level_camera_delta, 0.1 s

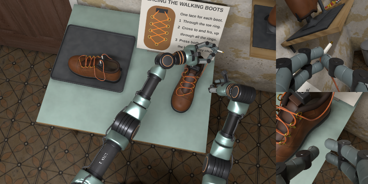R 368 1219 511, -18 84 51, 92 -4 39, 8, tips 0 -13 145, 12 12 147, -12 13 147. L 344 1109 629, 95 13 29, 19 48 -85, 0, tips 0 6 145, 12 -6 146, -12 -4 146. Base. Camera 2144, 1 93 36, 100 -1 0

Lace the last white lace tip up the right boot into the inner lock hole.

R500500500500500500501i500500500m500500500 L496520500518502531500t500494497i500506498m500506498 B500500500
